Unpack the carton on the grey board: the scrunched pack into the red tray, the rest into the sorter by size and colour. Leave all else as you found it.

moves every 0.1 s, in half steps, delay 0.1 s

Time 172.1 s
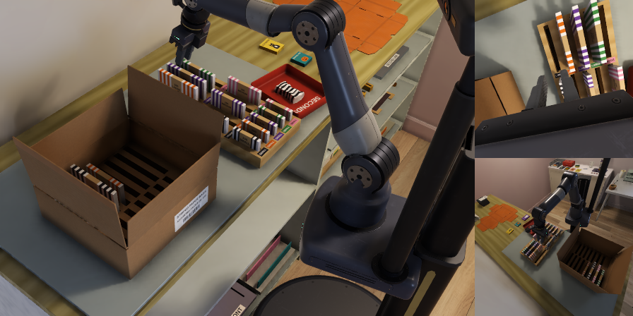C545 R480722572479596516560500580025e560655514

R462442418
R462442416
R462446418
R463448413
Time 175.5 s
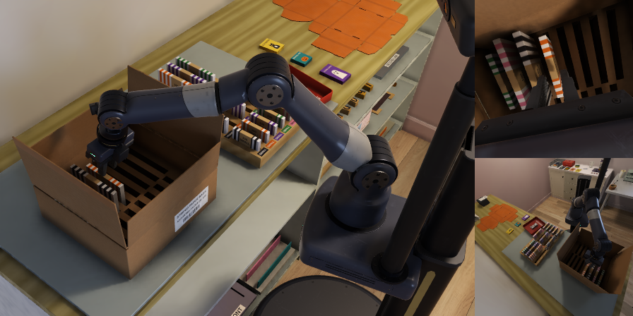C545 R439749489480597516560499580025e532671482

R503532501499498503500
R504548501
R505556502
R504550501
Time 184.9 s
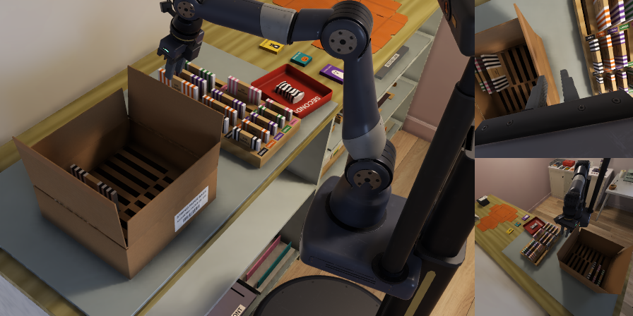C545 R476702528479596517560499580025e569645493

R436530427
R441550430
R444562433498500501500
R448568438
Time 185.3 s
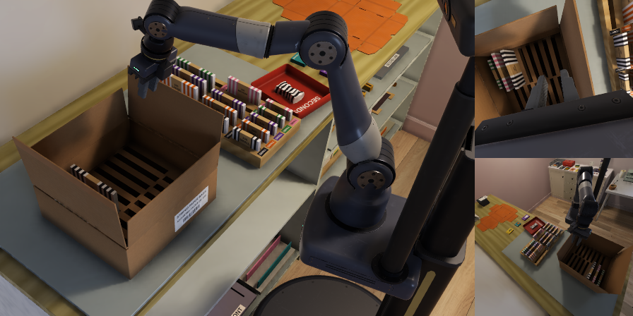C545 R462707512479596517560499580025e558650490

R452572441
R453572440500500500500
R455572439
R455574439
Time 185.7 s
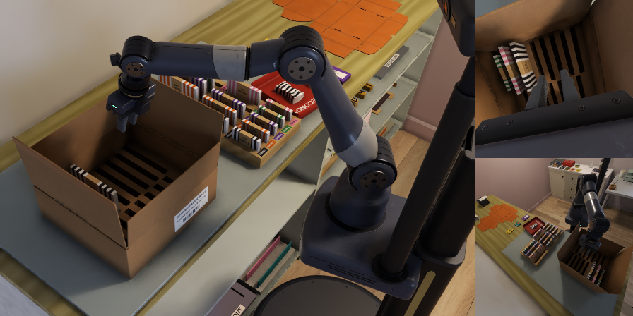C545 R450723498479597516560499580025e546657485

R457572443
R457574445
R464566453
R475552464
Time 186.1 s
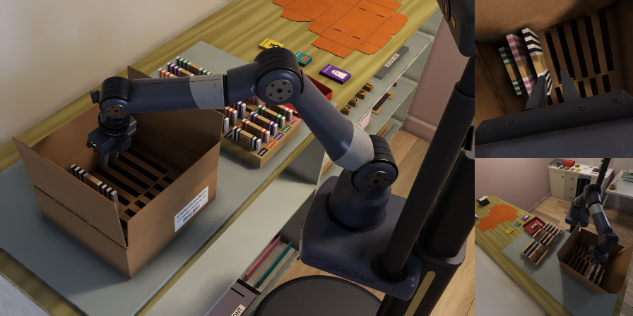C545 R440740485480597516560499580025e535668480

R486532477
R495512491
hold
hold
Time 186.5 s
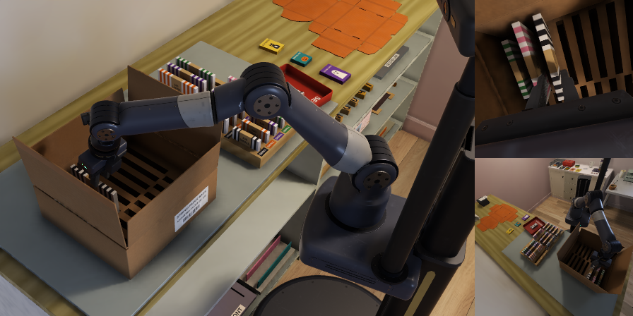C545 R436748479479596516560499580025e530673477

hold
hold
R505498502
R506496504
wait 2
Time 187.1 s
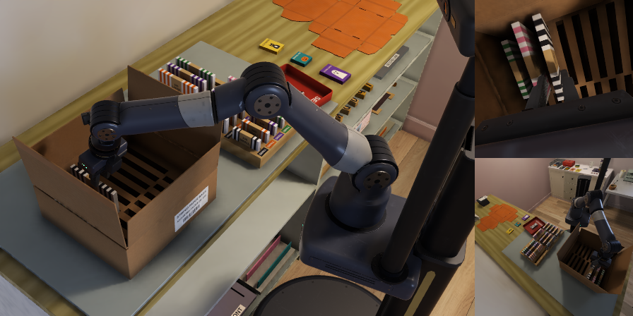C545 R436748479479596516560499580025e530673477

hold
R504514501
R504532501
R503548503
R503552503
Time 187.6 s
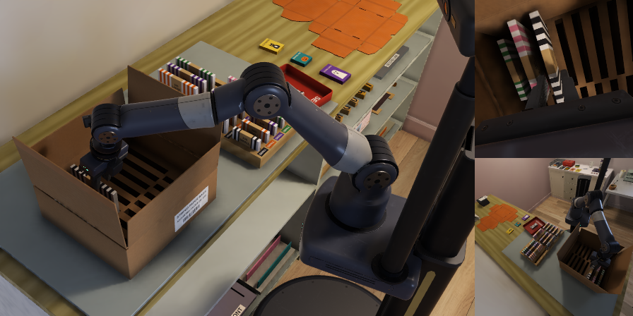C545 R436751479479597516560499580025e530674477

R505546502
R504534501498500501485
R502516499
R501502497
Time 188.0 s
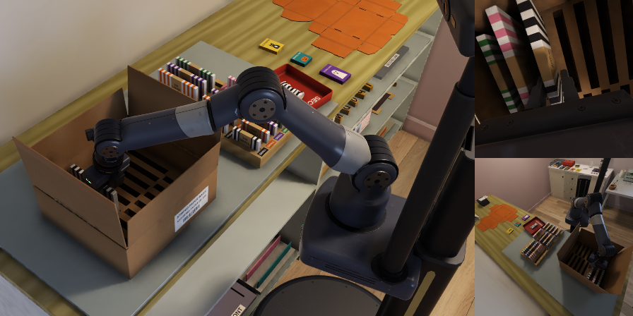C545 R436762480479597516560500580025e528676477

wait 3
R503498501500500500496
R503498501500500500505
hold
hold
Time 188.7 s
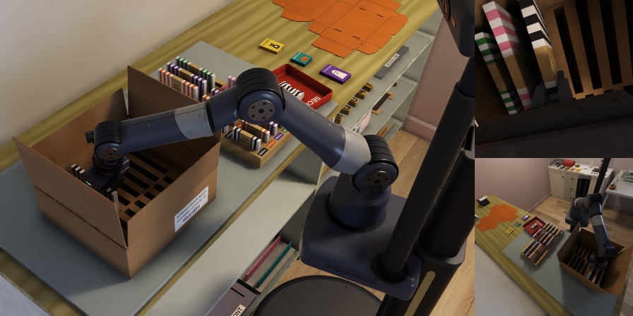C545 R436762479479597516560500580014e528677477

R503470501
R503442503
R512416515
R522404526
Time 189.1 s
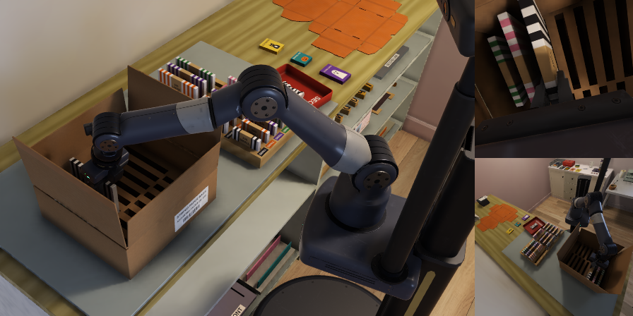C545 R436754480480597515560500580014e529675477

R533400539
R543406549
R545410554
R542410553
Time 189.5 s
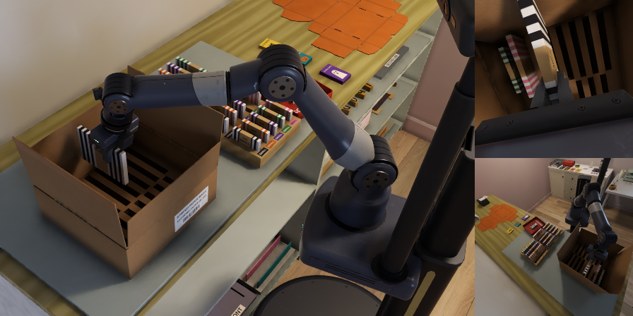C545 R443734489479597515560500580014e538665481

R544410552
R544410552
R544410552
R544410552
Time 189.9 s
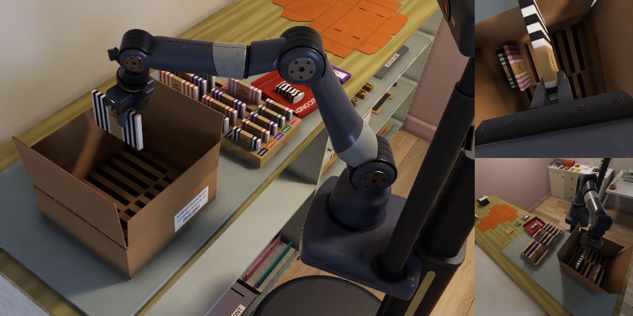C545 R452714500479597515560500580014e548656486

R545410554
R543414557
R542418566
R541430575
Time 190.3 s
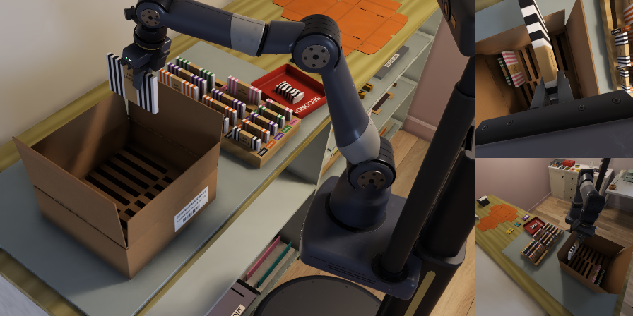C545 R462695512479597515560500580014e556652490

R536454589
R533480601
R527516601503500501500
R520544593
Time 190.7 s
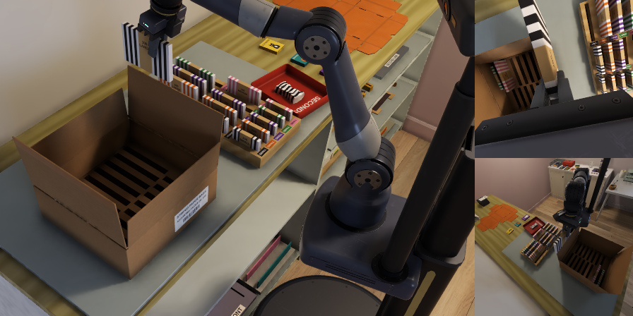C545 R469688532479597515560500580014e559651496

R516564581503500501500
R513576574503500503500
R513582566
R512586564503500503500
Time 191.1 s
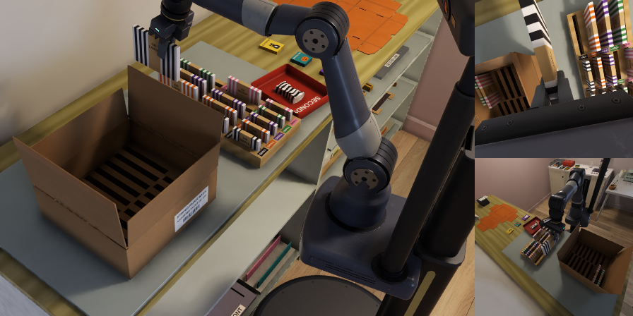C545 R471703550478596517560500580014e560651502

R511586562503500503500
R511588562501500504500
R511588562501500504500
R511586560503500503500
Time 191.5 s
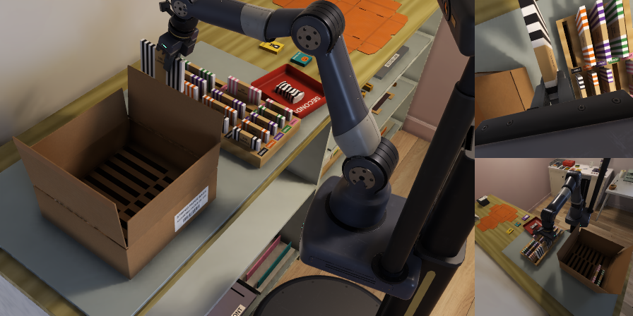C545 R473723564476595518560500580014e559653509

R512586559503500503500
R513584555503500503500
R512572540
R510550522
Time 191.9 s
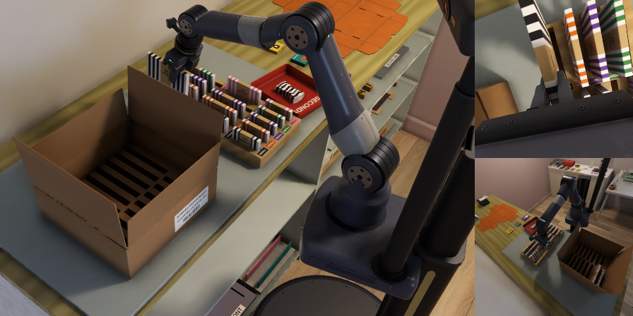C545 R475743576474595520560500580014e555659517

R507526508
hold
hold
R502496499
hold
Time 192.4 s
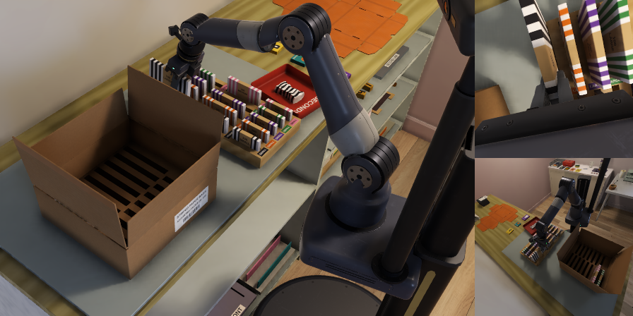C545 R476748578474594520560500580014e554661519

hold
R501498497
hold
R501498497
hold
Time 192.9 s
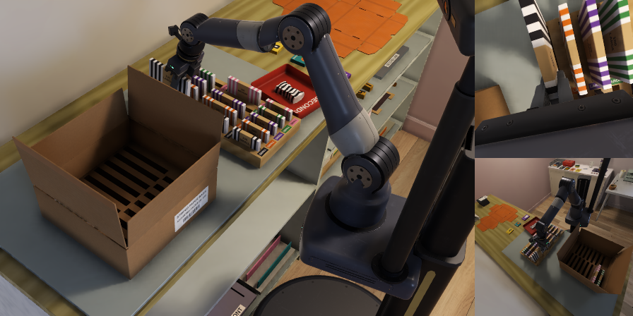C545 R476748578474594520560500580014e554661519

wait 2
R503506501501500502500
R503514501
R503518501
R502516499
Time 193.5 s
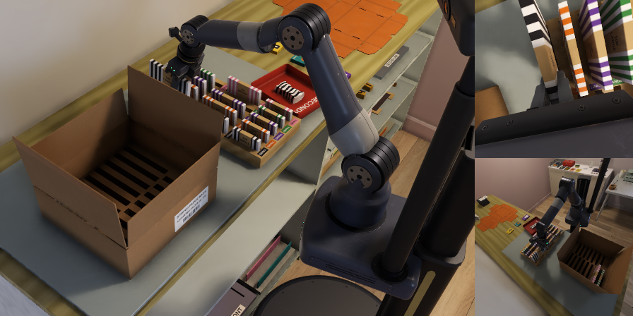C545 R476750578473594520560500580014e553661519

R505514496
R509512495
R506512498496500495500
R500516500493500492500
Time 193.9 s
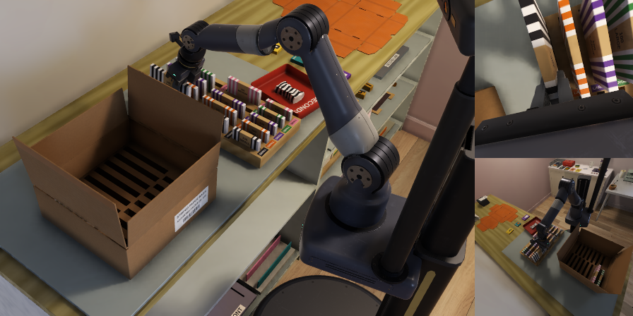C545 R476753578473594520560500580014e553662520

R500526500493500492500
R500530500495500493500
R502528499
R502524499
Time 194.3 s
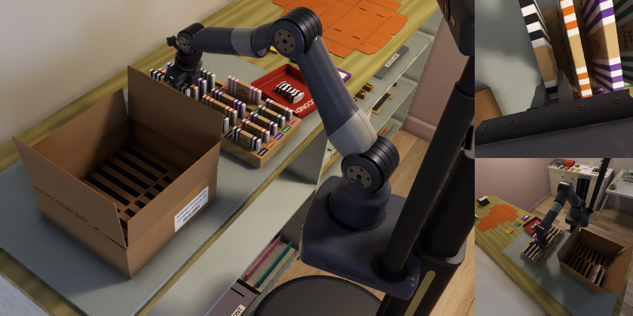C545 R475758578478596517560500580014e550666522

hold
R502502499
hold
hold
R504498499500500500511
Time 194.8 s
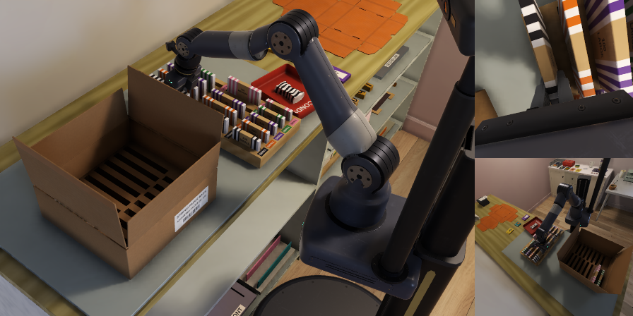C545 R475762578478596516560500580014e548667523

hold
hold
hold
R500486500
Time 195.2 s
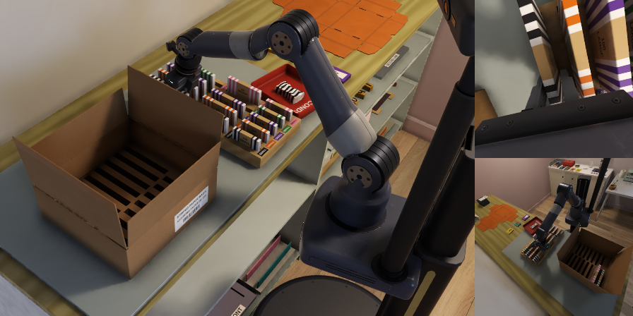C545 R476762578479596516560500580025e548667523

R500460500
R501430496
R501408491
R498402475
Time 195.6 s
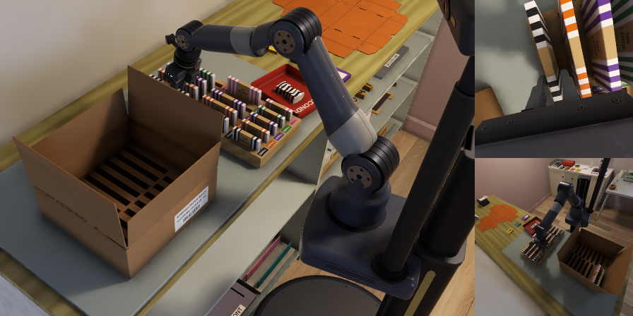C545 R475753578478596516560500580025e550665521

R492408452
R488414436
R486418431
R486420431
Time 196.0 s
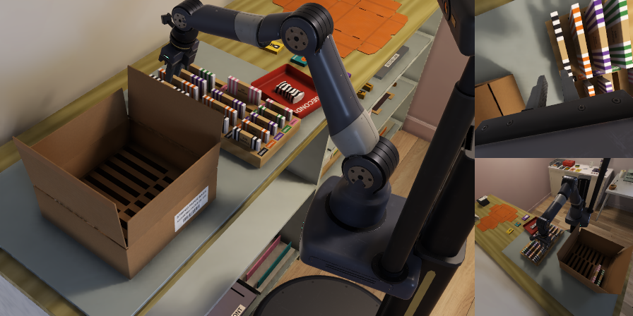C545 R473733569478596516560500580025e555658514

R485418429
R487420428
R487422426
R483426421
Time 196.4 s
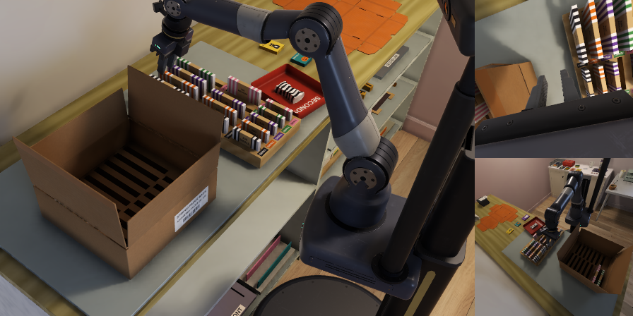C545 R470716553478596516560500580025e558653505

R479436416
R476454409499500498500
R472478404
R465502400
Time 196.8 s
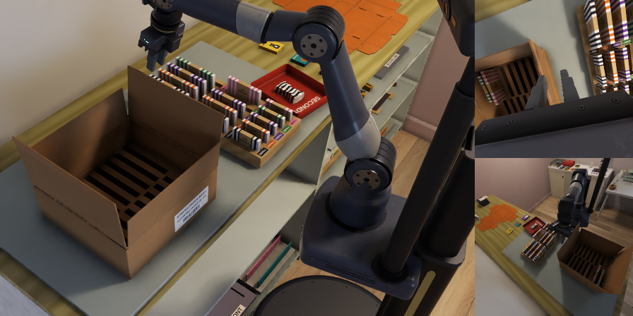C545 R466702535479596517560499580025e558652498

R462526410
R460544417
R456556418498500501500
R456562422
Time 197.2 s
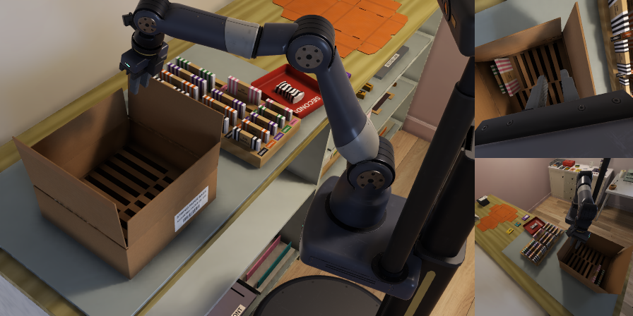C545 R457707514480596517560499580025e552654491

R458562430
R459564432
R456566429
R458566428
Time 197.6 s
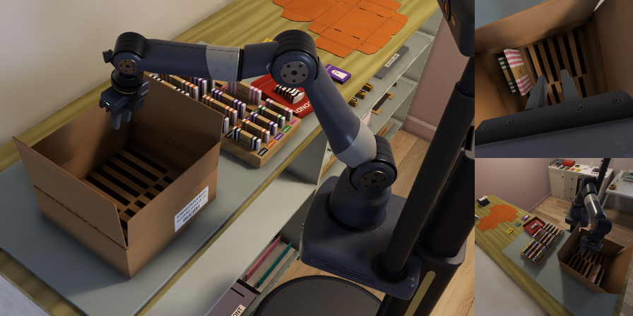C545 R447721498480597516560499580025e543660485

R458566428
R459566432
R458570434
R464564447
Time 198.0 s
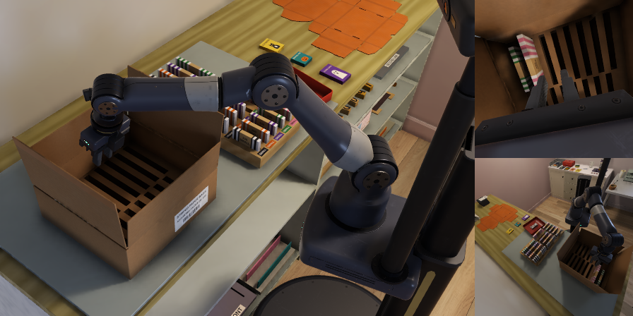C545 R437736482480597516560499580025e533670478

R475550460
R488530477
R497512492
hold
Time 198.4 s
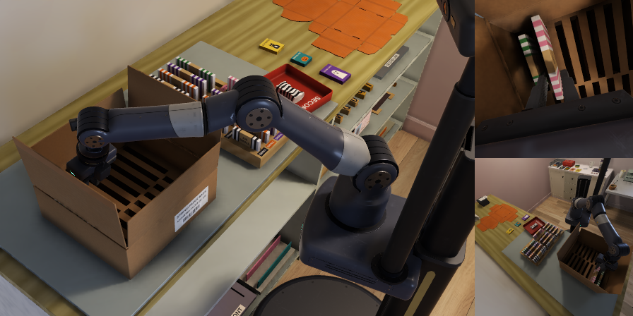C545 R431748472480597516560499580025e526680473

R503496501
hold
R503506501
R503520503
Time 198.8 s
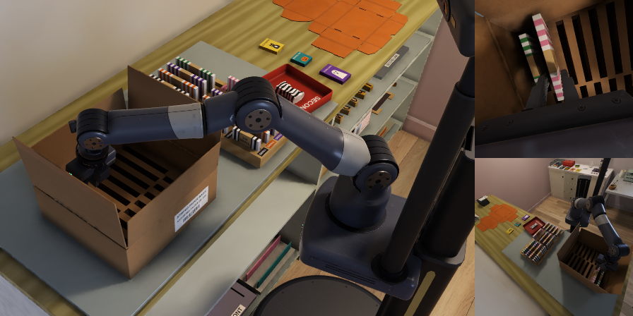C545 R430748472480597516560499580025e526680473

R503536503
R503550503
R505550502
R505540502
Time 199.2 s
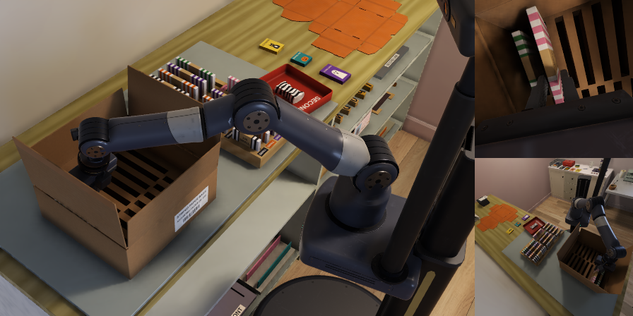C545 R430756472480597516560499580025e525682473

R503522501500500500485
R502508499
R501500497
hold
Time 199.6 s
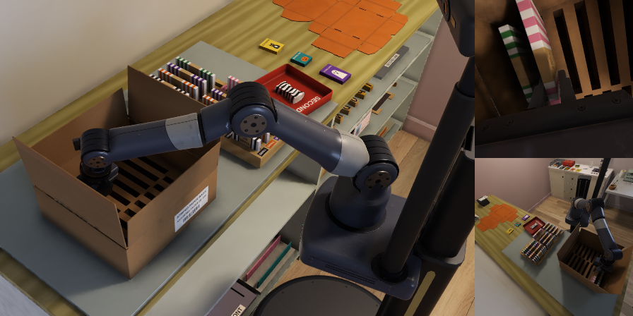C545 R431762472480597516560499580015e524683473

hold
R503498501498500501496
R503498501498500501505
hold
